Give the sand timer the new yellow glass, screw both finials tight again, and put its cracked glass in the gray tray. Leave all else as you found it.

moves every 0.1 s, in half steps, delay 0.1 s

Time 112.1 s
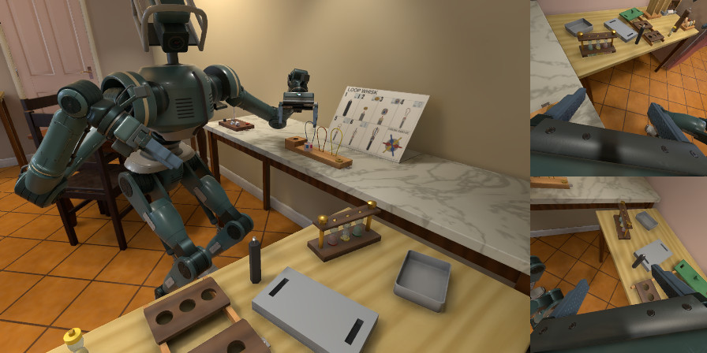C524 R450559396573567508541465416110e361577407 L527563498492566425400499509110e514578591

hold
E509500
E531500
E564500
E598500
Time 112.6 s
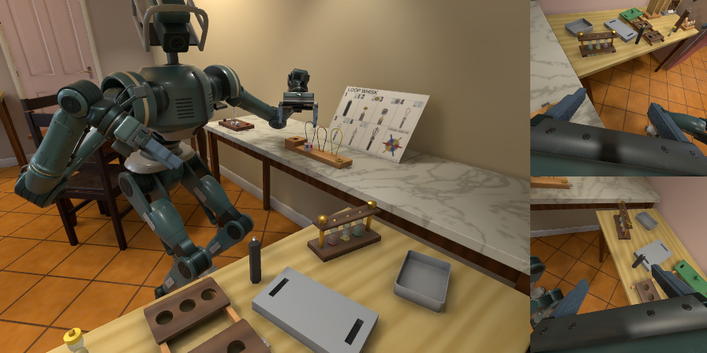C524 R450559396573567508541465416110e361577407 L527563498492566425400499509110e514578591

E626500
E642500
E646500
E637500
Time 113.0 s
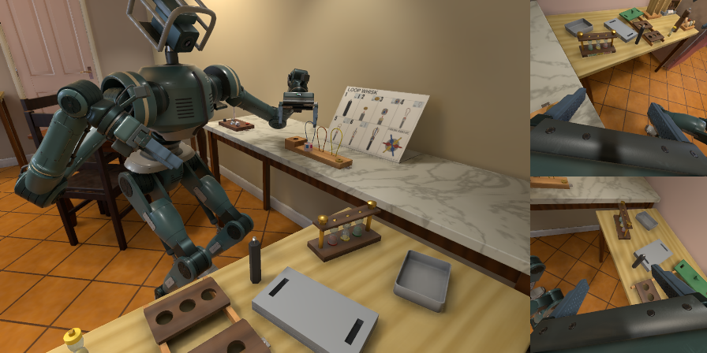C524 R450559396573567508541465416110e361577407 L527563498492566425400499509110e514578591

E615500
E583500
hold
hold
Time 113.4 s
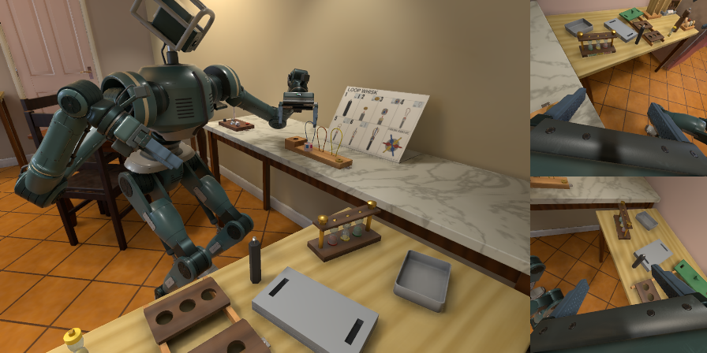C524 R450559396573567508541465416110e361577407 L527563498492566425400499509110e514578591

hold
hold
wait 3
E495501
E476507
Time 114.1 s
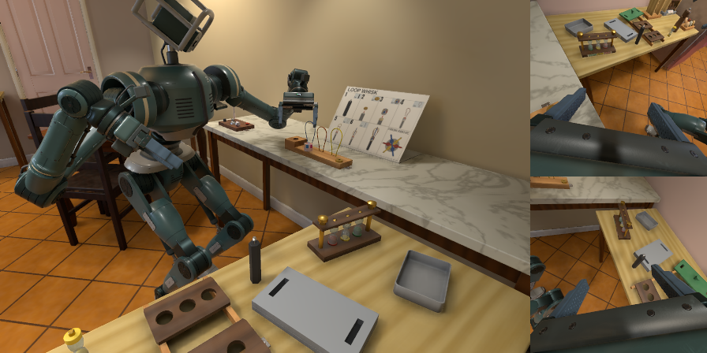C524 R450559396573567508541465416110e361577407 L527563498492566425400499509110e514578591

E446516
E412526
E382534
E364540
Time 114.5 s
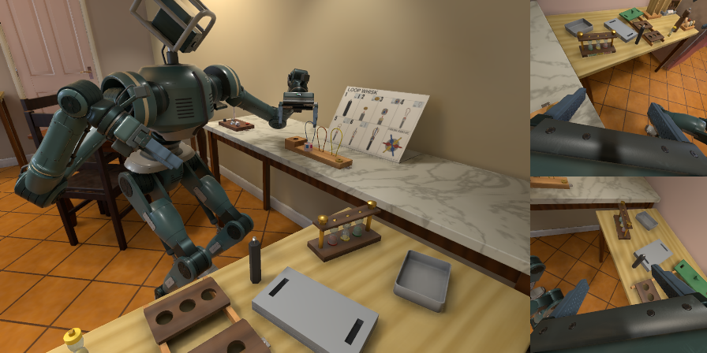C524 R450559396573567508541465416110e361577407 L527563498492566425400499509110e514578591

E359541
E370538
E394531
E428521
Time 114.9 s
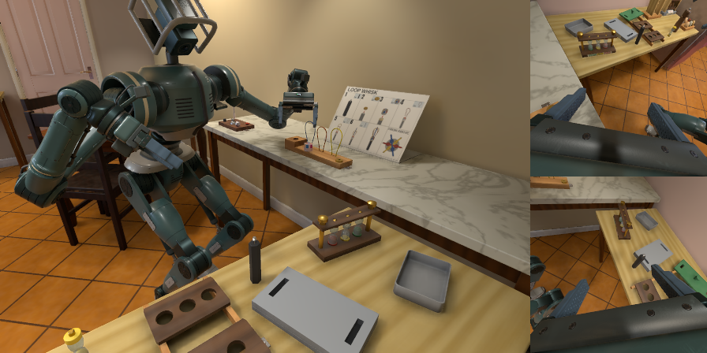C524 R450559396573567508541465416110e361577407 L527563498492566425400499509110e514578591

hold
hold
hold
hold
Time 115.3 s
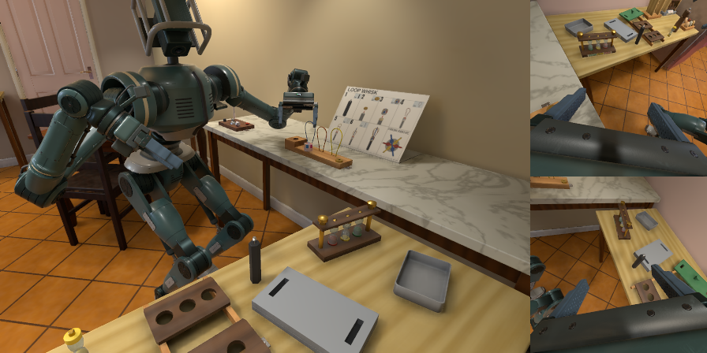C524 R450559396573567508541465416110e361577407 L527563498492566425400499509110e514578591

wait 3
R500498500 L500498500
R500490500e500490500 L500490500e500490500
R500478500e500478500 L500478500e500478500
R500468500e499468502 L500468500e499468502
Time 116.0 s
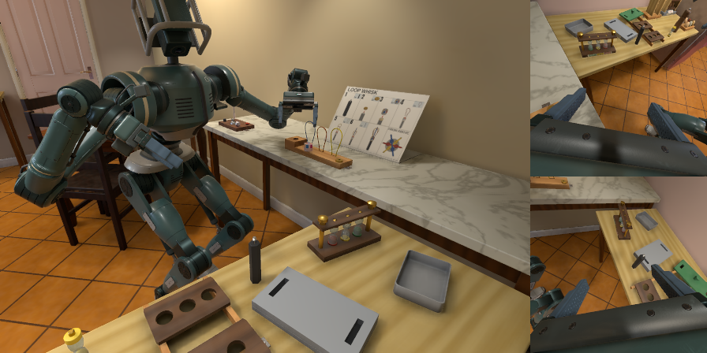C524 R450558396573567508541465416110e361575407 L528561498492566425400498509110e514576591

R500462500e500462500 L500462500e500460500
R500452500e499454497 L500452500e503456499
R500446500e502450494 L500446500e505452496
R500452500e499454497 L500452500e501456498
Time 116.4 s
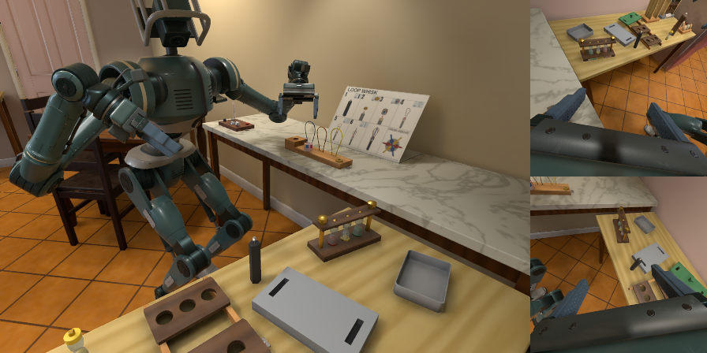C524 R450549396573567507541465416110e361565406 L528552498492566425400499509110e515567591

R500456500e500456500 L500456500e500456500
R500456500e500456500 L500458500e500456500
R500456500e500456500 L500456500e500456500
R500456500e500456500 L500456500e500456500
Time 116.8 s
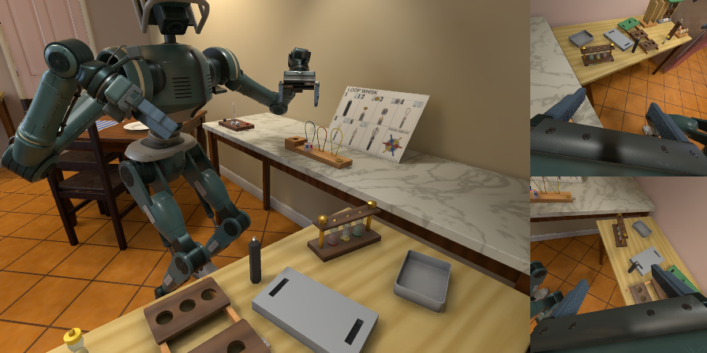C524 R450539396573568508541465416110e361556406 L527542498492566425400498509110e515557591

R500460500e499458502 L500458500e499458502
R500458500e500458500 L500458500e500458500
R500460500e500460500 L500460500e499460502
R500458500e500458500 L500458500e500458500
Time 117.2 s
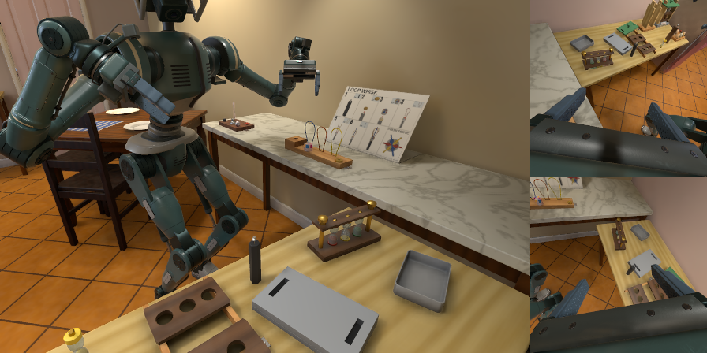C524 R450530396573567508541465416110e361547406 L527533498492566425400499509110e515548591

R500460500e499460502 L500460500e499460502
R500458500e500460500 L500460500e500460500
R500458500e500460500 L500458500e500460500
R500460500e500458500 L500458500e500458500
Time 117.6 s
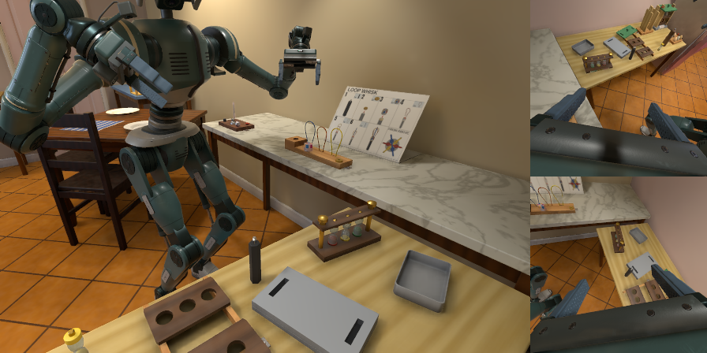C524 R450521396573567507541465416110e361538406 L527524498492566425400499509110e515540591

R500460500e499460502 L500460500e499458502
R500458500e500458500 L500458500e500458500
R500458500e500458500 L500458500e500458500
R500458500e500458500 L500458500e500458500
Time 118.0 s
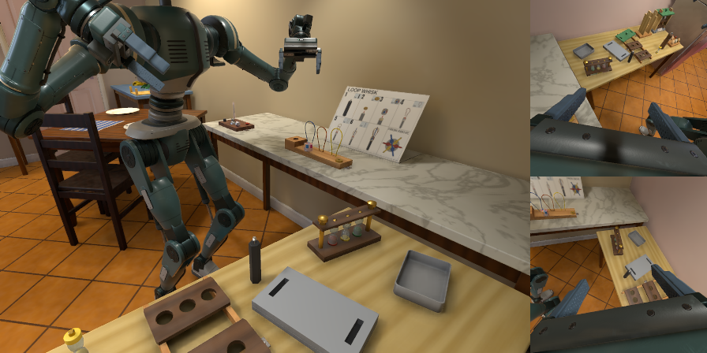C524 R450512396573568508541465416110e361529406 L527515498492566425400499509110e515531591

R500460500e502460501 L500462500e499460502
R500466500e499464504 L500466500e496462502
R500476500e500472507 L500474500e493468503
R500486500e499484504 L500484500e496482502
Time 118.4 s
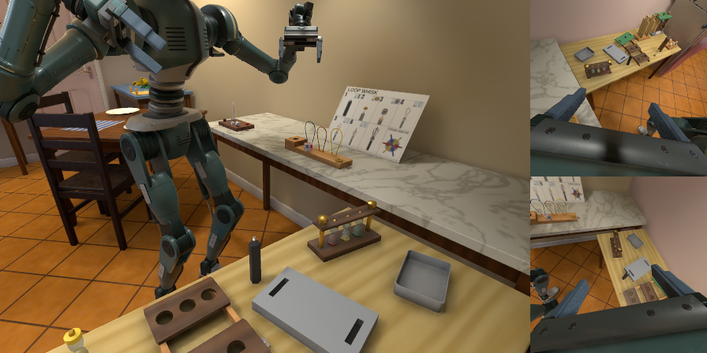C524 R450504396573568507541465416110e361522407 L528508498492566425400499509110e514523591

R500494500
hold
hold
hold
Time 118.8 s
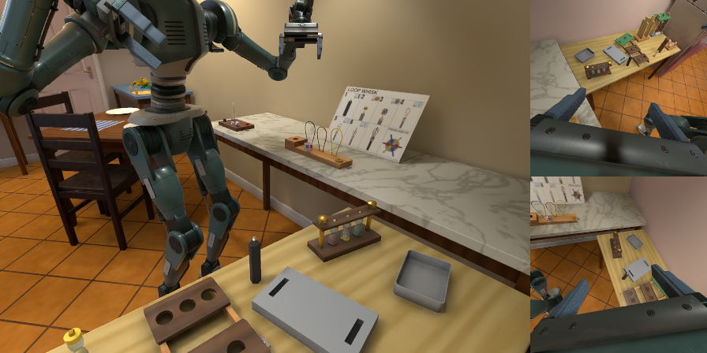C524 R450503396573567508541465416110e361521407 L528506498492566425400499509110e514522591

hold
B502500500
B508498501
B519494501
B531491502
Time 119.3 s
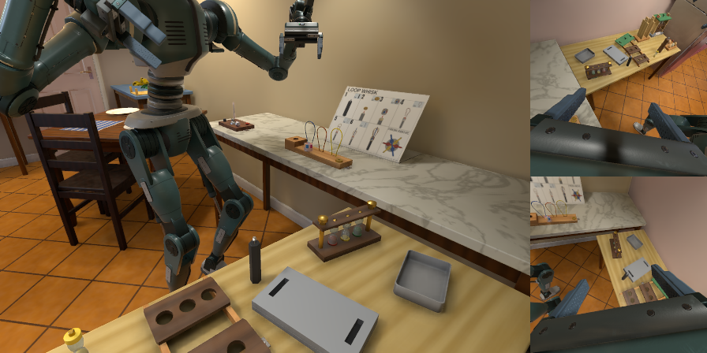C524 R452503395574567507541464416110e363521404 L529506498493566425400499509110e516522589

B541488503
B550485504
B557483504
B562482505
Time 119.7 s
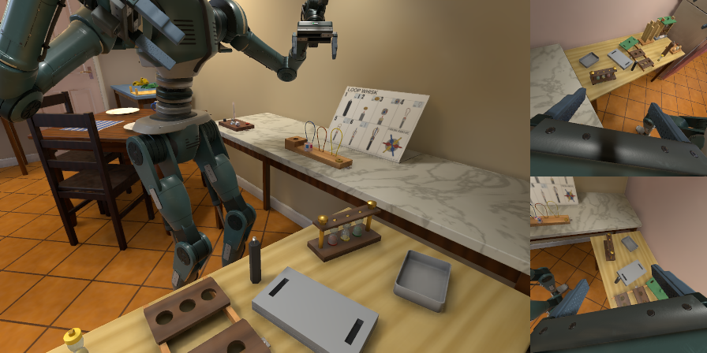C524 R465503381573567508542464416110e378521388 L542506484493566425400499508110e529522574

B565482505
B565482505
B563482505
B560482504
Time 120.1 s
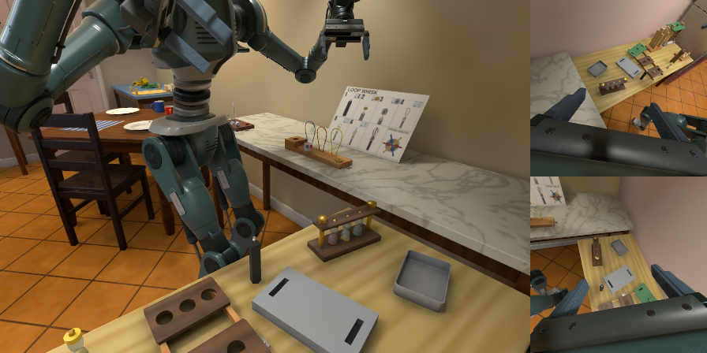C524 R486503360573568509543465417110e399521367 L561506465494566425400498506110e547522555

B554484504
B546487503
B537489503
B527492502
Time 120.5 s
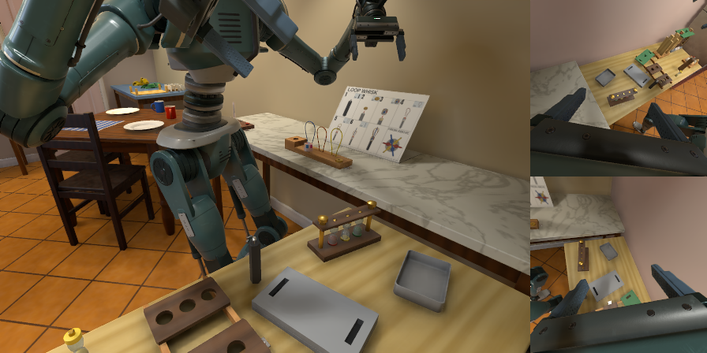C524 R503503344573568510544465417110e415521351 L577506449495566425400498505110e561522540

B516495501
hold
hold
hold
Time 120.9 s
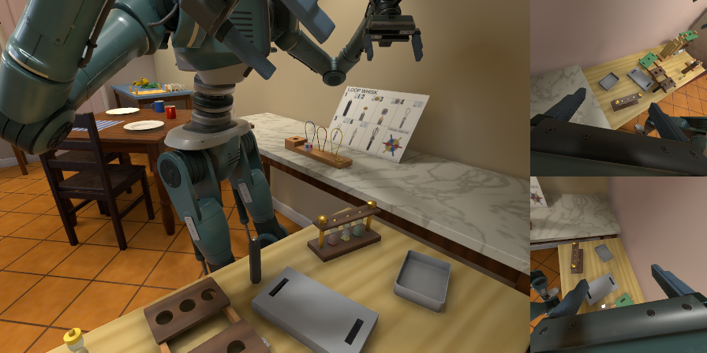C524 R508503339573568510544465418110e418521347 L581506445495566425400498505110e564522537

hold
hold
hold
hold
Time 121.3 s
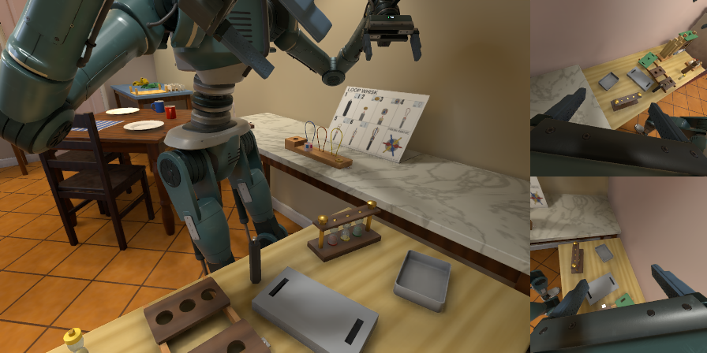C524 R507503340573568510544465418110e418521347 L581506445495566425400499505110e564522537

R516506515511510506460 L498520493505504496460
R534514531520522513460 L494542485512508491460
R549518542527530518460 L491560478517512488460
R552520547530534517460e506422462 L490566477518514486460
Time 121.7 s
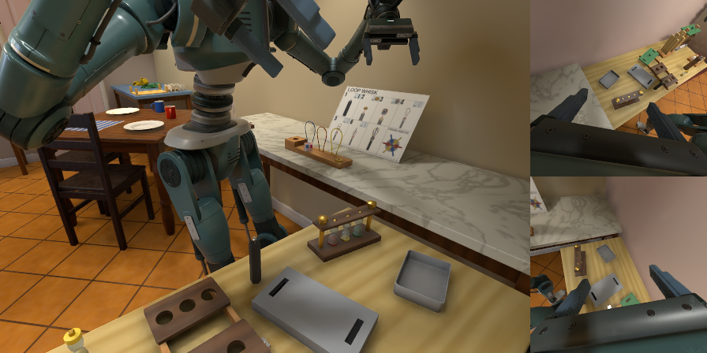C524 R512505344570571510537475411095e418515343 L580512443495570429400502509095e564523536

R551522548531538518460e510416460 L490570477518514486460
R545526546531540518500e546462469 L490568477518514486500
R544528545530540517500e582518481 L490566477520514487500
R547534548530540517500e594536488 L490568477520514487500
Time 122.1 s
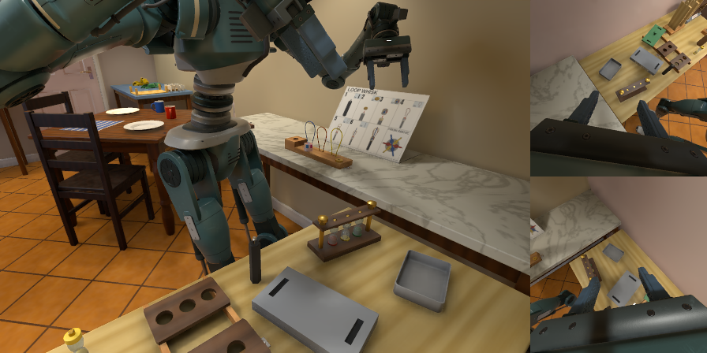C524 R522510354562578508513500401059e427507337 L578526438496579439403510520059e564525531

R545550556533550522500e596534495 L488582473522518487500
R542570564538562529500e598542506 L486594469526522485500
R532586564538570529500 L484602465529524484500
R520598557536572529500 L485604464528526486500
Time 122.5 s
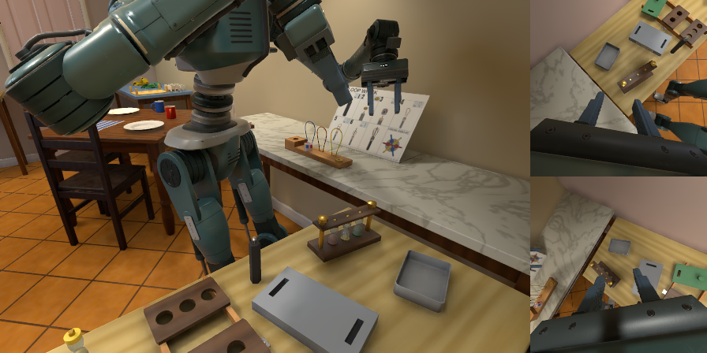C524 R531522366549587507472523407050e447516338 L575545432497589455408515536051e565529522

R506602552531570528500 L484602465530526487500
R500604550528570526500 L482600467530528490500
R500604547524570525500 L484600465530528490500
R501604548519570524500e526548539 L485600466529528492500e489516427
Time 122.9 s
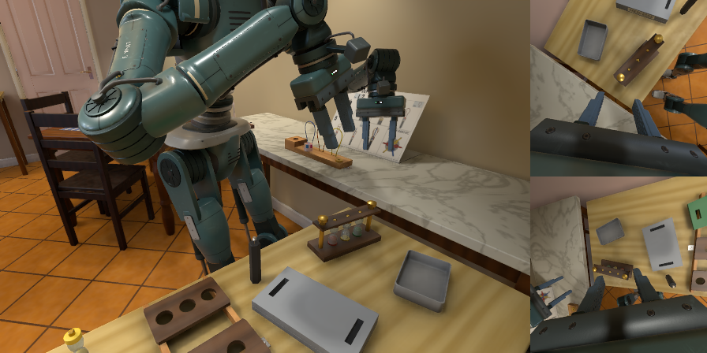C524 R532544377534594505426530440050e455528346 L572567424498597476418512556051e565531508

R501604548516572525500e527534530 L487594468528526493500e485514426
R500602547515574524500e527526528 L486584472524524495500e484510431
R500602547510574523500e528530533 L490562477518518496500
R498602549508572523500e529526534 L494542485512512497500
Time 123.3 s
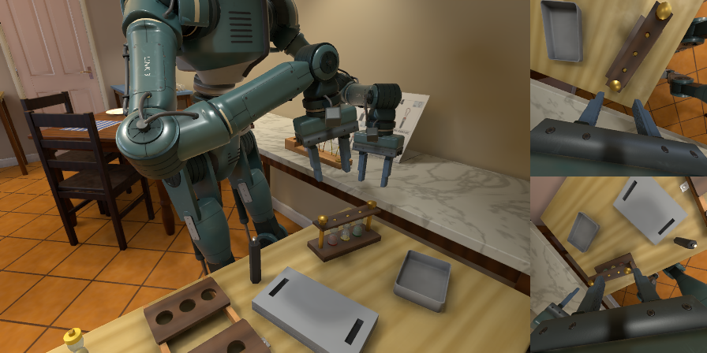C524 R533566387518598503402518490050e461535353 L569586418499600495431503572051e562533494

R500598547506570522500e529532542 L498522493506506499500
R500588540503566520500 L500510497
R499566532500550513500 L498502499500500500500
R499542522500532507500
